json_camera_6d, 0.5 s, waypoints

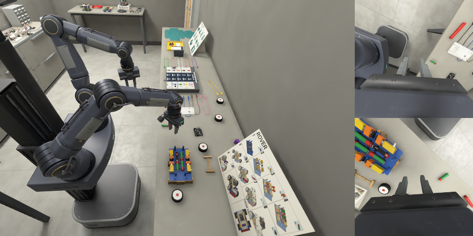R -23 69 947, -4 70 71, -72 -51 47, 34. L -276 -185 981, -4 70 71, 92 -24 29, 30. Base. Camera 853, 4 -70 -71
{"right": {"position": [-0.023, 0.069, 0.947], "rotation": [-0.690, 0.495, -0.528, -0.723, -0.510, 0.467], "gripper": 0.034}, "left": {"position": [-0.276, -0.185, 0.981], "rotation": [-0.378, -0.667, 0.642, 0.925, -0.242, 0.293], "gripper": 0.030}, "base": [0.000, 0.000, 0.000]}

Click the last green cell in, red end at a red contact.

{"right": {"position": [-0.066, -0.005, 1.025], "rotation": [-0.985, 0.089, -0.146, -0.166, -0.706, 0.688], "gripper": 0.034}, "left": {"position": [-0.275, -0.185, 0.981], "rotation": [-0.378, -0.668, 0.641, 0.925, -0.242, 0.293], "gripper": 0.030}, "base": [0.000, 0.000, 0.000]}
